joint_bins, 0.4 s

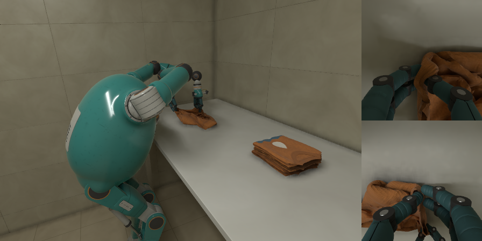R joints 140 -5 -86 65 95 -82 9, 386 267 81, 27 -1 -96, 1 100 -1, 0, tips 0 -5 147, 12 7 148, -12 9 149. L joints 117 74 -96 88 -70 72 -56, 569 270 40, -1 -13 -99, -1 -99 13, 0, tips 0 7 146, 12 -6 147, -12 -5 147. Torso joints 375. Base. Camera -102 -993 490, 36 87 -34, 91 -40 -5

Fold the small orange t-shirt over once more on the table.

133 129 129 129 127 124 129 0 128 128 128 128 128 128 128 128 128 128 128 128 128 128 128 128 0 128 128 128 128 128 128 128 128 128 128 128 128 128
